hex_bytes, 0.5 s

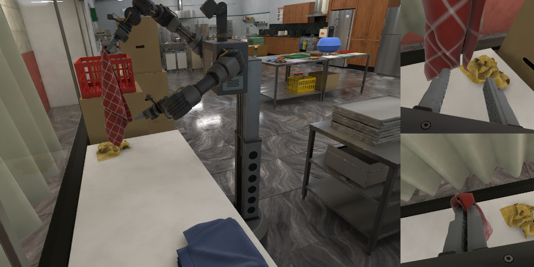R -484 90 1378, -67 70 -24, -34 0 94, 3. L -383 470 1374, -89 38 26, 28 0 96, 46. Base. Camera 1604, -2 40 92, 100 5 0

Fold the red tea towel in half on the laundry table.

800800800800800800F3380C7F39D08008008009F9800800800
